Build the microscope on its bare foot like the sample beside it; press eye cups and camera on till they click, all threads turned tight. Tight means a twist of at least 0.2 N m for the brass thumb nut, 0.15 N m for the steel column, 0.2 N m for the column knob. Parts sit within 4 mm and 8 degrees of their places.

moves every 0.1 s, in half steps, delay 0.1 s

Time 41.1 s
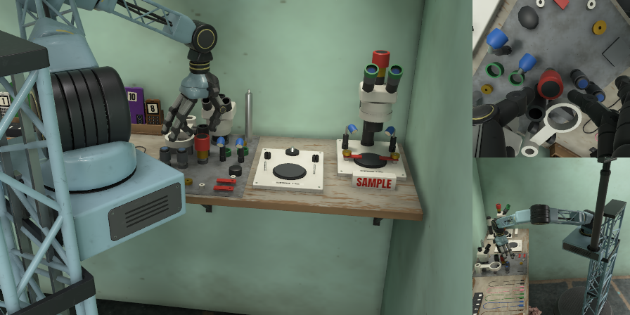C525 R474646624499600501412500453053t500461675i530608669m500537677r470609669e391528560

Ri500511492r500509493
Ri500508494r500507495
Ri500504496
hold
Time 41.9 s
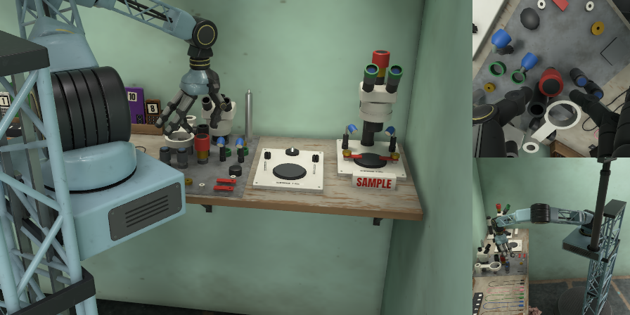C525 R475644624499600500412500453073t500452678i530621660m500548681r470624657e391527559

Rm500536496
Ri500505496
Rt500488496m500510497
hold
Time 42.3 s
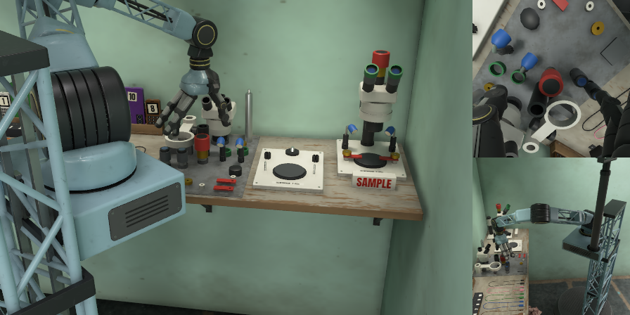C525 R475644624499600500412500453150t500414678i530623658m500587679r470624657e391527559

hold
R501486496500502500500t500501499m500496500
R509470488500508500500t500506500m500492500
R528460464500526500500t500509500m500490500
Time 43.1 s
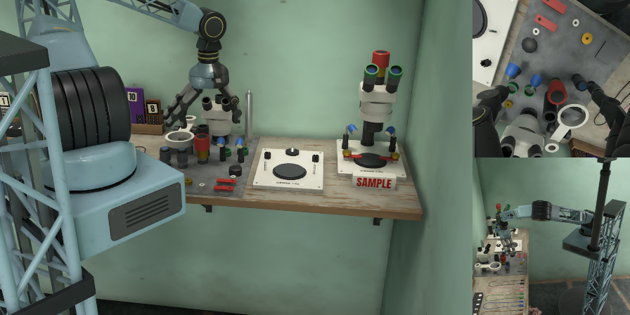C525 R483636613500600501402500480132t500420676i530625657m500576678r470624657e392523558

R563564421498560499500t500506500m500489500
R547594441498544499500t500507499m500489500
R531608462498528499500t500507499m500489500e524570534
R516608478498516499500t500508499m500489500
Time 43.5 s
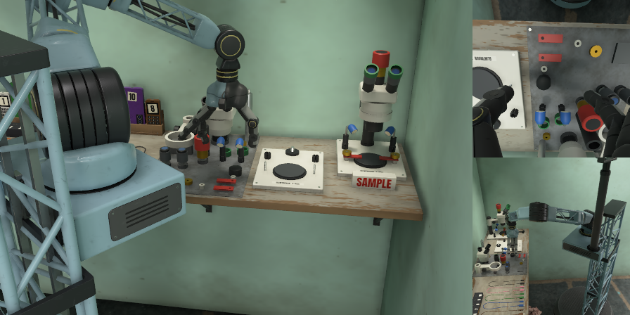C525 R496651596500600500403500524108t500429676i530625657m500561678r470624657e398532564

R507592488t500508500m500488500
R501564496501502498500t500509500m500488496
R501542498t500509500m500488491
R500520500t500510500m500489487
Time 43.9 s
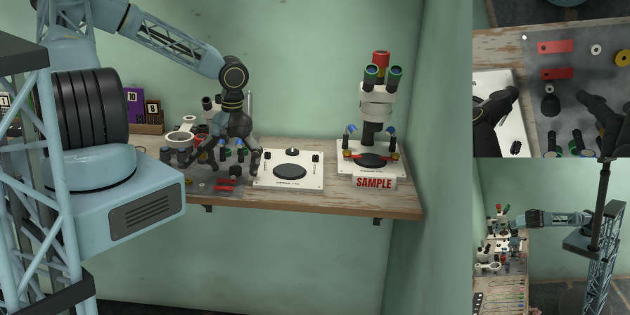C525 R498667594500600500404501529084t500438676i530625657m500546676r470624657e400541567

Rt500510500m500490486
Rt500512499m500491490
Rt500513497m500490495
Rt500514495m500490499
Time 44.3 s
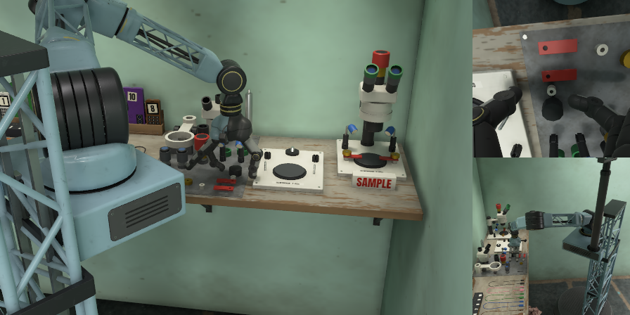C525 R499668594503600499404503529068t500442675i530625657m500533661r470624657e399542567

Rt500514492m500495500
Rt500512488m500496500
Rt500510487
Rt500510491
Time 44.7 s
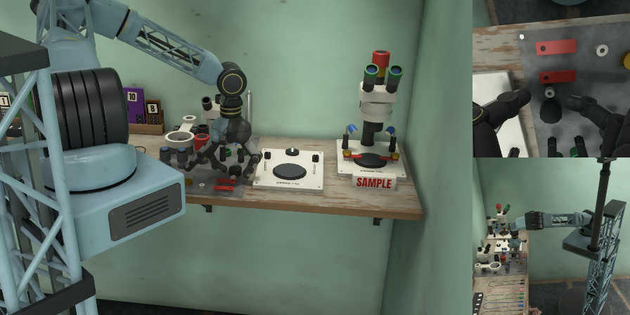C525 R498669594501600500404501529041t500460664i530625657m500525660r470624657e400542567

Rt500509496
Rt500507499
Rt500506500
Rm500498499
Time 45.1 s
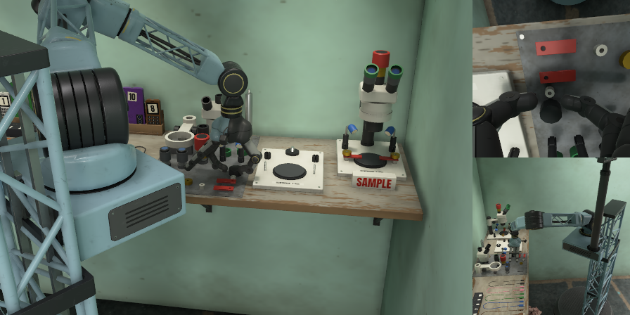C525 R498669594501600500404501529030t500470657i530625657m500524660r470624657e401542567

Rt500501500m500500501
R500502500m500499500
R502512501t500503499i500497503m500494498r500497503
R501524503501500503500t500502501i500499500m500501500r500501500
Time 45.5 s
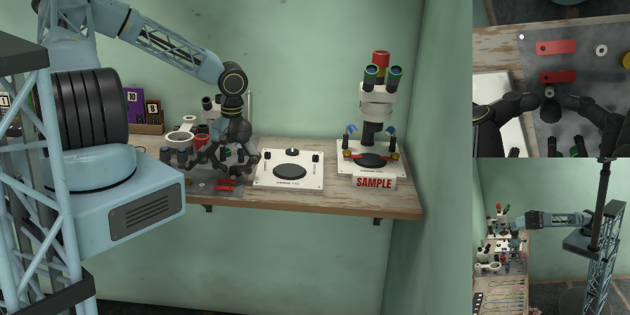C525 R498670594501600500404501529026t500473657i530625657m500522660r470624657e401542568

R502530501t500502500i500500499m500502500
R500526500i500502498
R498516499
hold
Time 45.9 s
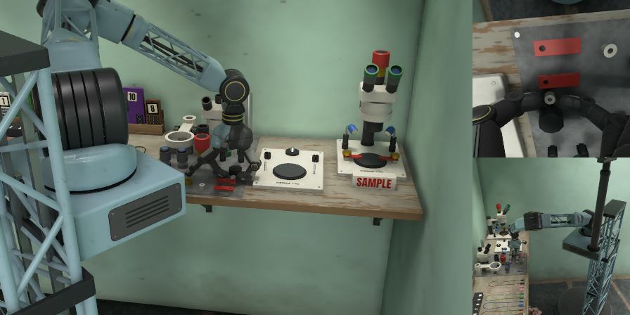C525 R498675594499600500404499529026t500474658i530625656m500523660r470624658e403545569

hold
hold
Rt500504500m500497500
Rt500505500m500495500
hold
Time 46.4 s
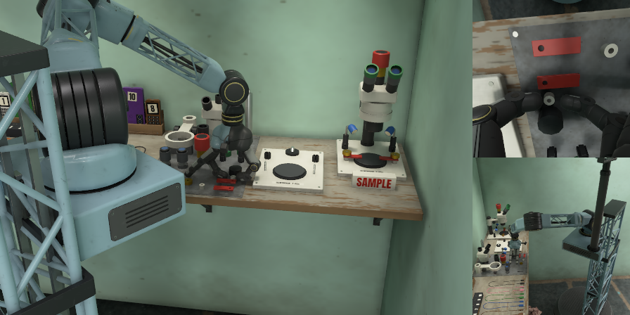C525 R498675594499600500404499529023t500476657i530625656m500522660r470624658e403545569

Rt500503500m500495500
Rt500503500m500495500
R501500498m500495500
Rt500503500m500495500
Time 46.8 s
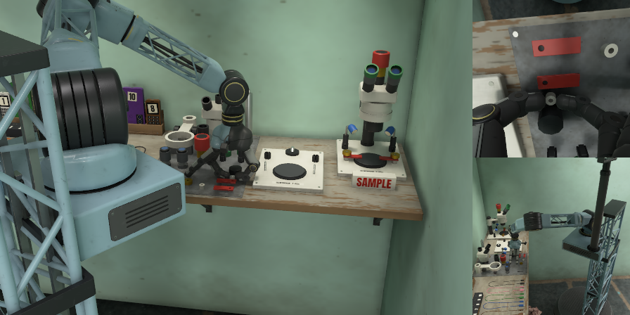C525 R498675594499600500404499529013t500480658i530625656m500516660r470624658e403545569

Rt500500499i500499501m500498499
Rt500501498i500493506m500496497r500497503
Rr500493506
R500490500t500503499i500493506m500495498r500491507
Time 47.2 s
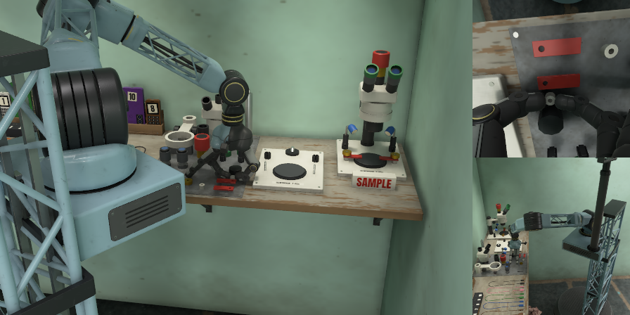C525 R498675594499600500404499529011t500480657i530620661m500515659r470621660e403545569

R502474501i500492506m500496499r500492506e493490495
R515448501500488500500i500492506r500493505
R534424500500470500500t500503499i500492506r500492505
R559416501500450500500i500492505r500492505
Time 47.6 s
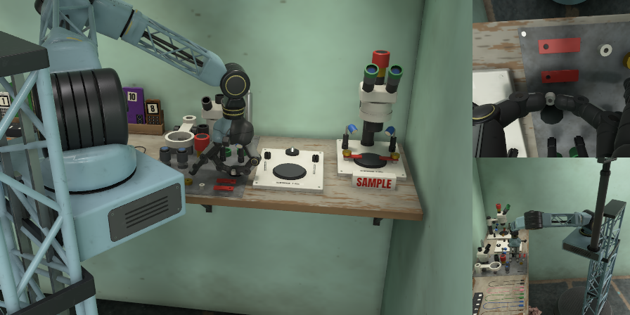C525 R501666594500600501402500520011t500480657i530612667m500515660r470611668e404540568

R578432501500432500500t500503499r500493504
R591456501500422500500i500496503r500494504e579478512
R595476503500418500500i500495503r500494503e586490515
R595486503500418500500i500496502e589496513
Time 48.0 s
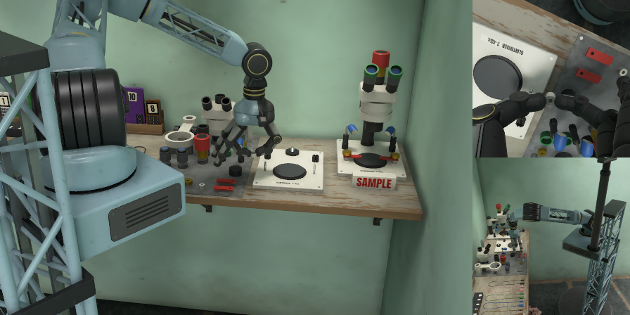C525 R518656594499600500405499470011t500481657i530605672m500515660r470603673e418534569

R595492503502418501500i500500499m500495498e592496510
R595494503502418501500i500499500
R595496503503418499500i500497501
R593500502503418499500
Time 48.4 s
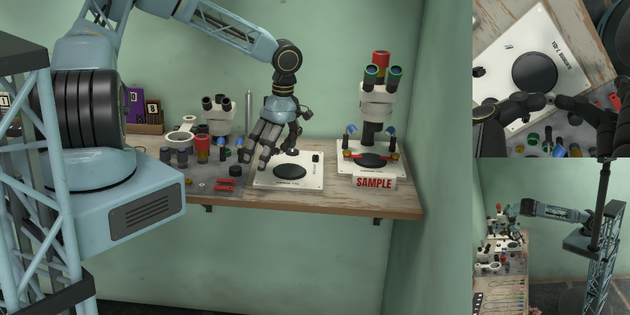C525 R534654595498600500431499427011t500481658i530603672m500515660r470600674e432533571

R593506502503418499500
R589516503501422498500
R576530502501432498500
R552538502501452498500
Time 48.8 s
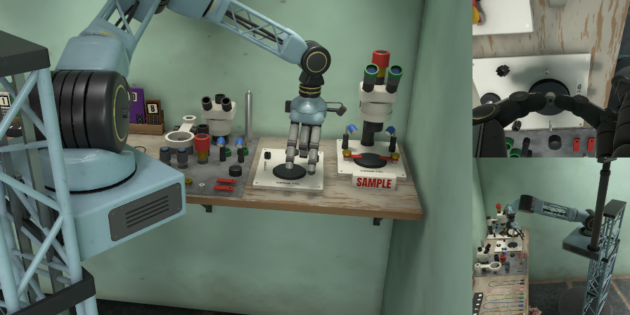C525 R554657595499600499486499401011t500481658i530600674m500514660r470600674e455535570

R527538501503476499500
R508528501503492499500
hold
hold
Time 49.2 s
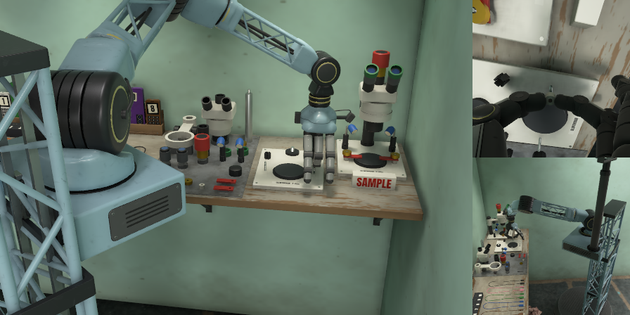C525 R557663595499600500497500400011t500481658i530600674m500514660r470600674e460539570

R501500498
hold
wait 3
R498500499498500499500
R498504499
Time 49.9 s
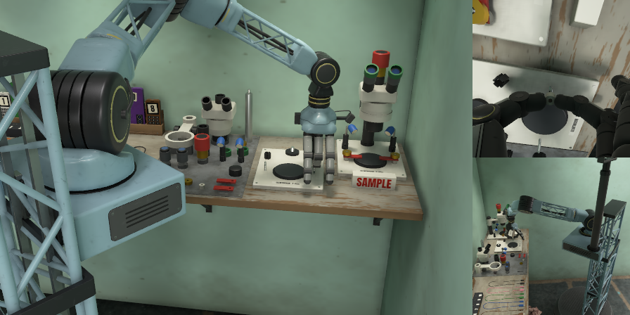C525 R558663595500600500497500400011t500481658i530600674m500514660r470600674e459539570

R498508499
R500512500
R501512498
R500512500
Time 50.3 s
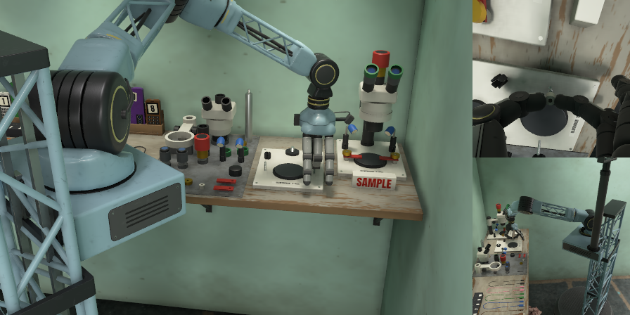C525 R557665595500600499497499400011t500481658i530600674m500514660r470600674e459540571

R498512499
R500512500
R501512498
R500512500
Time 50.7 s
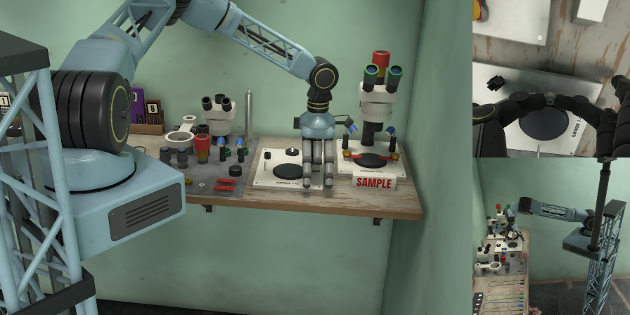C525 R557668595500600499497499400011t500481658i530600674m500514660r470600674e460542571

R500512500
R500510500
R500512500
R500512500
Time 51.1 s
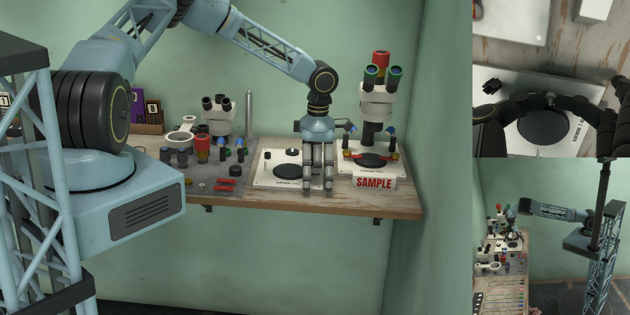C525 R557670595500600499497499400011t500481658i530600674m500514660r470600674e460543571

R500512500
R500508500
hold
hold
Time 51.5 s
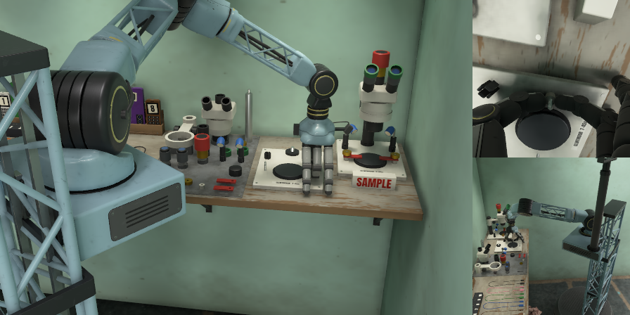C525 R557672595500600499497499400011t500481658i530600674m500514660r470600674e461544571

Rt500502499m500497498
Rt500501500m500499500
Rt500499500m500501500
hold
